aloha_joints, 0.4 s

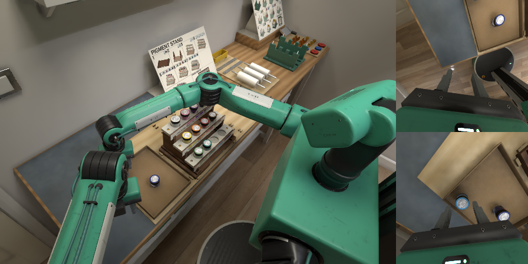R joints 93 1 -96 65 -85 85 -71, 652 92 77, 0 0 -100, -71 -71 0, 52. L joints 110 57 -93 120 106 -97 22, 474 259 219, 0 0 -100, -66 -75 0, 48. Torso joints 542. Camera 217 407 832, 27 -62 -74, -87 -48 8
[1.921, 1.001, -1.618, 2.097, 1.858, -1.691, 0.388, 0.44, 1.615, 0.009, -1.683, 1.135, -1.482, 1.484, -1.238, 0.47, 0.542]

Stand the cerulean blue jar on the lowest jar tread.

[1.920, 1.002, -1.618, 2.096, 1.858, -1.691, 0.387, 0.44, 1.610, 0.009, -1.686, 1.134, -1.486, 1.478, -1.240, 0.47, 0.542]
